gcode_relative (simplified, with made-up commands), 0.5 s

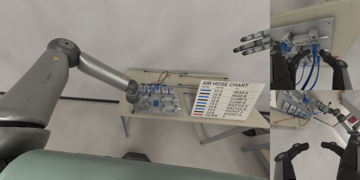R 560 -388 1365, 20 76 -62, -72 54 43, 30, tips 0 -25 129, 23 99 132, 0 23 131, -23 102 129. L 533 22 943, 46 -12 -88, 25 97 0, 24, tips 0 21 145, 23 -95 135, 0 -20 146, -23 -93 137. Base. Head 6 49. Camera 133 5 1552, 65 7 -76, 10 -99 0

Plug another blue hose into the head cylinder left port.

T2 G91 G1 X-11.0 Y3.2 Z6.6
T2 M100 (index) 0.0 -2.7 -2.9
T2 M100 (middle) 0.0 1.3 0.6
T2 M100 (ring) 0.0 -3.5 -3.3
